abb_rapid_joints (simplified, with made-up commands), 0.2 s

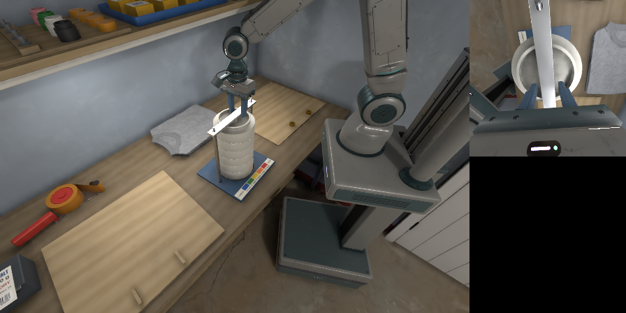R joints 2 17 8 110 -3 53 -57, 506 40 291, 0 0 -100, 90 -43 0, 42. Torso joints 595. Base. Camera 368 668 736, 17 -67 -73, -98 -21 -3
MoveAbsJ [2.0,17.2,8.3,110.5,-2.9,52.5,-56.9], v10, fine, tool0;
g_MoveTo 42.3;
Set_torso [595.1];
Set_base [0.0,0.0,0.0];

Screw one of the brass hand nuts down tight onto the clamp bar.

MoveAbsJ [2.1,16.8,8.3,110.2,-2.8,53.3,-57.0], v20, fine, tool0;
Set_base [0.2,0.0,0.0];
